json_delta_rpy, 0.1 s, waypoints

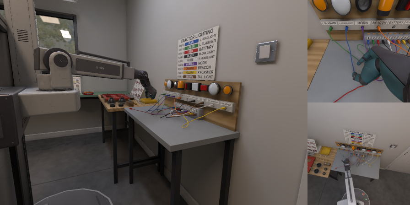R 706 201 899, 8 58 -81, 85 -46 -25, 11, tips 15 27 122, 15 68 123, 6 36 87, -8 31 78, -18 32 70. Base. Camera 20 -864 1074, 56 81 -17, 83 -56 2

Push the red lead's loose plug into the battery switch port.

{"arm": {"position": {"x": -32.5, "y": 32.0, "z": -15.6}, "rotation": {"roll": 1.7, "pitch": -4.2, "yaw": 12.3}, "thumb": {"thumb_x": 0.2, "thumb_y": 0.6, "thumb_z": 0.5}, "index": {"index_x": 0.0, "index_y": -0.1, "index_z": 0.0}, "middle": {"middle_x": 0.0, "middle_y": 0.1, "middle_z": 0.2}, "ring": {"ring_x": 0.0, "ring_y": -0.1, "ring_z": -0.3}, "little": {"little_x": 0.2, "little_y": 0.2, "little_z": 0.5}}, "base": {"forward": 0.1, "left": 0.2, "turn_left": 0.0}}
